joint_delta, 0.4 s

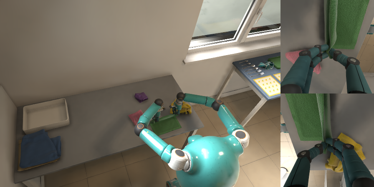R joints 85 30 -72 72 83 -86 55, 525 -53 94, 1 -1 -100, 100 6 1, 0, tips 0 -8 145, 12 4 147, -12 5 147. L joints 77 45 -66 85 -100 88 -123, 513 157 93, 1 2 -100, -100 -5 -1, 0, tips 0 12 145, 12 -5 145, -12 -2 146. Torso joints 486. Base. Camera -331 686 1567, 60 -26 -76, -32 -94 7

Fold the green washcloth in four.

R483540503593496494551500t500530481i500476486m500476487 L490518501572499506552500t500472484i500520489m500522487 B523507500
